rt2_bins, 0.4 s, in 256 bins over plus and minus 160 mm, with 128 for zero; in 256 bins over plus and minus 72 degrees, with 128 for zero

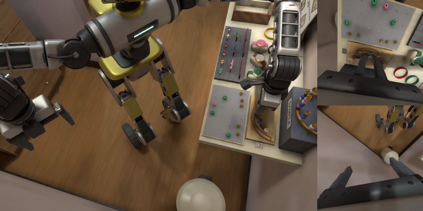R 252 -392 272, 0 0 -100, 0 100 0, 110. L 488 210 97, 0 0 -100, -63 78 0, 23. Base. Camera 627 -238 812, -43 20 -88, 56 82 -9

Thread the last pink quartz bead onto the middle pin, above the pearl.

0 128 128 128 128 128 128 0 87 100 143 128 128 128 202 128 128 128
